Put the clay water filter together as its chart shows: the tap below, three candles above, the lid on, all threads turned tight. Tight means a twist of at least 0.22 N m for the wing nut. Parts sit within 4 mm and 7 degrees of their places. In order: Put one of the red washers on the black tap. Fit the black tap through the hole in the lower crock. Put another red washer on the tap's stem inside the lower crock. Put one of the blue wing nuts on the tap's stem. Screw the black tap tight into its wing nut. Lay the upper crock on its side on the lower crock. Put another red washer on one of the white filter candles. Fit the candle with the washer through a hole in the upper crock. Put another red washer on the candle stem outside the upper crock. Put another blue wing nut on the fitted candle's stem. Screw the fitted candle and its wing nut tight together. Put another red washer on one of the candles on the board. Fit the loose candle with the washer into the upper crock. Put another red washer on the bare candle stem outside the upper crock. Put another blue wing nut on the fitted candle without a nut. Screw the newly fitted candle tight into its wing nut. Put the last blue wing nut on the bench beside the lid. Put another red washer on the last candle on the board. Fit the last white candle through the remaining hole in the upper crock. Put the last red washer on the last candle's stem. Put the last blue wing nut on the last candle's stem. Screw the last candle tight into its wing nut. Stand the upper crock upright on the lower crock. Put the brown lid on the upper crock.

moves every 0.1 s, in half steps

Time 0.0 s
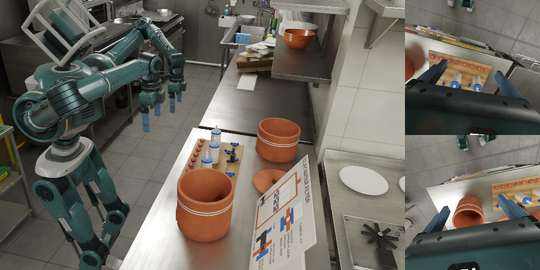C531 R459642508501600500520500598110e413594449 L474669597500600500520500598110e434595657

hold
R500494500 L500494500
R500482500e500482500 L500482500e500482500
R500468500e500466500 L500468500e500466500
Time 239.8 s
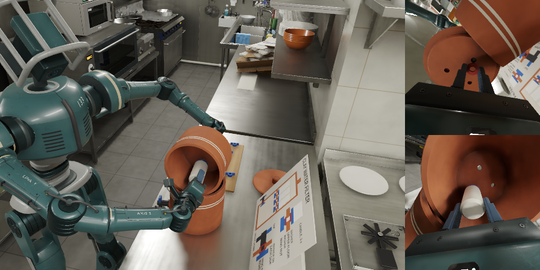C531 R501677478523506597555417492049e418654406 L509674508477493403584550477026e461645594

R501500510
R501500510
R503500511
R503498511
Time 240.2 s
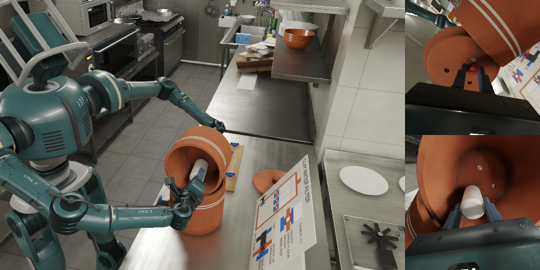C531 R501677480523506597555417492049e419654408 L509674508477493403584550477026e461645594

R503500511
R502500513
R503500511
R503500511
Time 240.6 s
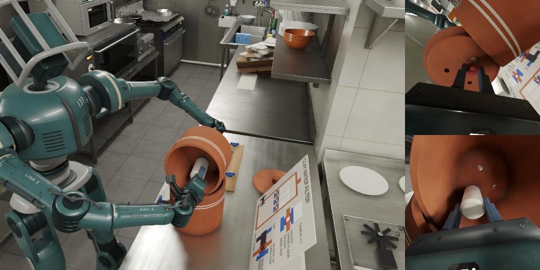C531 R502677483523506597555417492049e419654409 L509674508477493403584550477026e461645594

R504500509
R500498500
hold
hold
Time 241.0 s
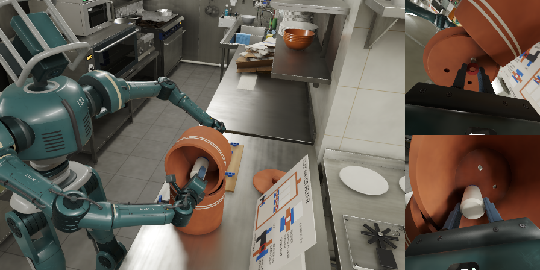C531 R502677483523506597555417492049e419654409 L509675508477493403584550477026e461645594

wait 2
R500500500
L496502500
L486508501
L481512501
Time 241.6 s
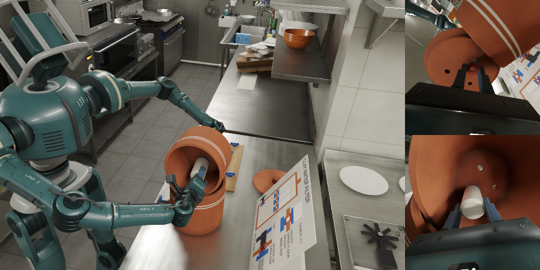C531 R502677483523506597555417492049e419654409 L508675508477493403584550477026e461645594

hold
L497504501
hold
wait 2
L499498497
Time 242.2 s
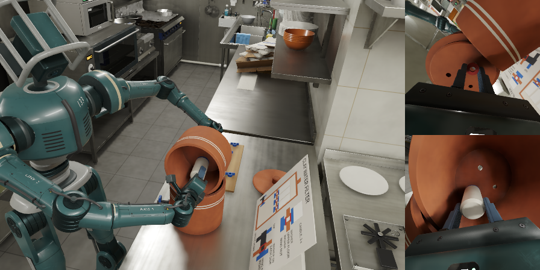C531 R502677483523506597555417492049e419654409 L506676508477493403584550477026e461645595

L499498495
L498498492
L497500489
L500500500
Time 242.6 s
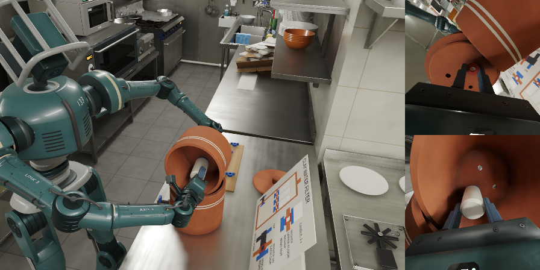C531 R502677482523506597555417492049e419654409 L506676507477493403584550477026e461645595

R501500503 L501500503
hold
hold
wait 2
L504498509
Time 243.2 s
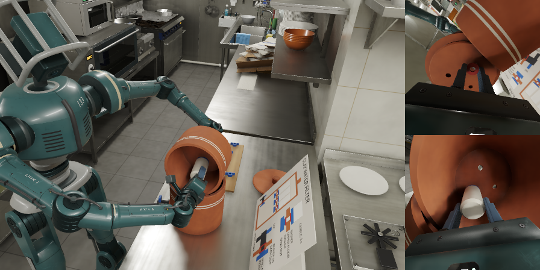C531 R502677483523506597555417492049e419654409 L506676508477493403584550477026e461645595

L508494518
L510488518
L512482512
hold
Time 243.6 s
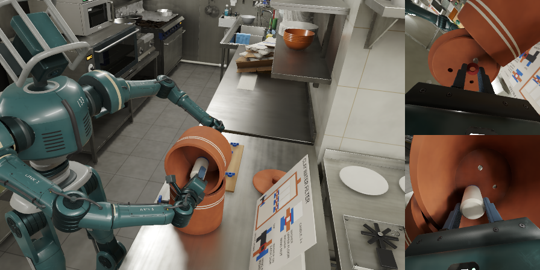C531 R502677483523506597555417492049e419654409 L508674511477493403584550477026e460644595

L503496502
L500500500
hold
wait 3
L496510495
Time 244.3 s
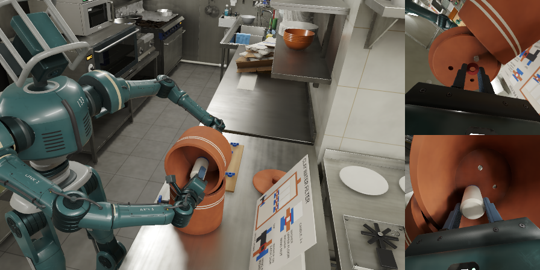C531 R502677483523506597555417492049e419654409 L508673511477493403584550477026e461643595

L493520492
L492522490
L493516489
hold
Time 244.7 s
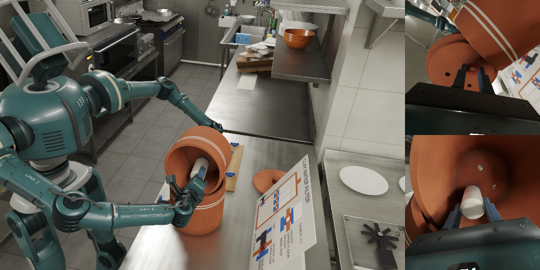C531 R502677483523506597555417492049e419654409 L507677509477493403584550477026e461645594

hold
L500500500
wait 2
L499500497
L498500492
L497500489
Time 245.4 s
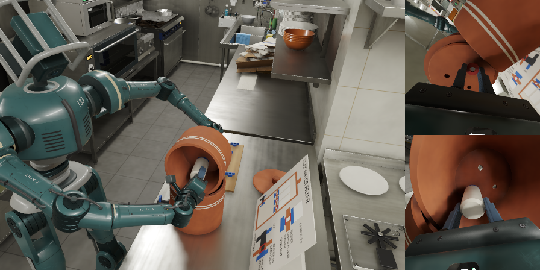C531 R502677483523506597555417492049e419654409 L506678508477493403584550477026e461646594

L499500490
L499500490
L497498489
L496498491
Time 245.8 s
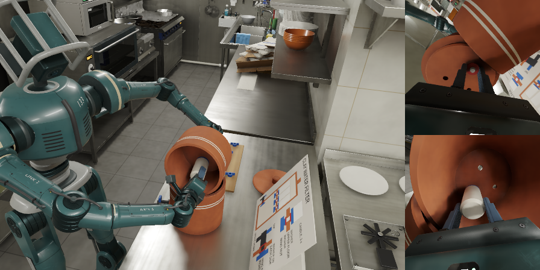C531 R502677483523506597555417492049e419654409 L506677505477493403584550477026e461646594

L498500492
L498500492
L500500500
hold
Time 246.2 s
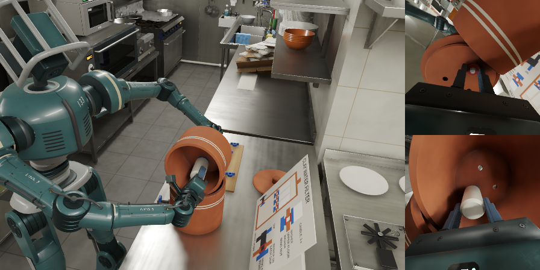C531 R502677483523506597555417492049e419654409 L506677505477493403584550477026e461646594

hold
hold
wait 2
L500500500500500500512
hold
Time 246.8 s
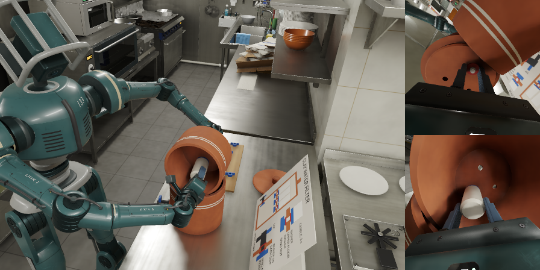C531 R502677483523506597555417492049e419654409 L506677505477493403584550477031e461646594

hold
hold
hold
hold
L505502524
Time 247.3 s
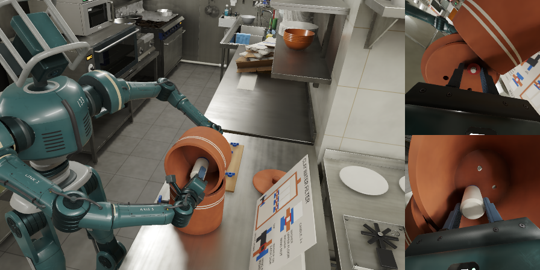C531 R502677483523506597555417492049e419654409 L506677505477493403584550477038e461646594

L509500547501500498500
L513492554504500493500
L512482547510500483500
L517460535522502462500
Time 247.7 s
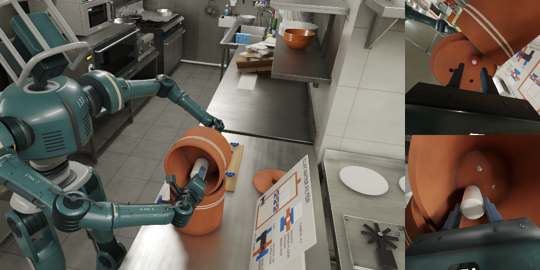C531 R502677483523506597555417492049e419654409 L508676515477498403587545479038e460642596

L523444528534506446500
L541454538541512434500
R500498500503500499500 L562476557543518430500
L578498573544522433500
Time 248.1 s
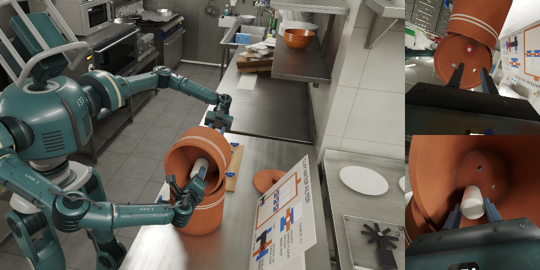C531 R502677483524506597555417492049e419654409 L515667522477530408597513480038e459634598

L585512580545528436500
L580528577545536438500
L571544569547540444500
L550570553549546448500
